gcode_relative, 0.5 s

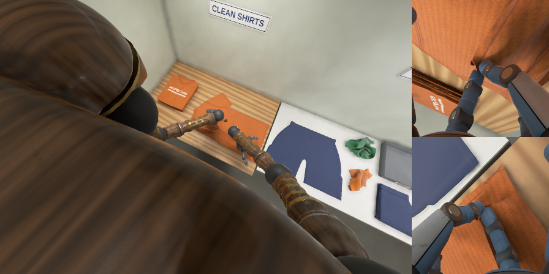R 508 -99 862, 13 -70 -71, -12 70 -71, 0, tips 0 -5 179, 115 0 177, 2 11 181, -120 0 176. L 525 351 882, 19 40 -89, -27 -85 -44, 0, tips 0 11 182, 115 0 177, -1 -6 182, -115 0 177. Base. Head 38 70. Camera 79 35 1936, 26 20 -94, 61 -79 0

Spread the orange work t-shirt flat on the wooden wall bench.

G4 P0
